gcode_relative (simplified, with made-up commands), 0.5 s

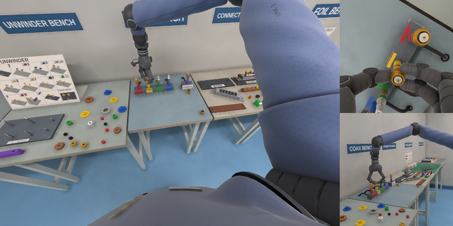R 834 10 100, -1 0 -100, 91 41 -1, 12, tips 0 -19 158, 15 16 160, -15 16 160. Base. Camera 133 -18 562, 63 -12 -77, -18 -98 0

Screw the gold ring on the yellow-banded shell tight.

G91 G1 X-0.4 Y0.1 Z-0.3 A0.3 B-0.2 C-9.7 S0.0
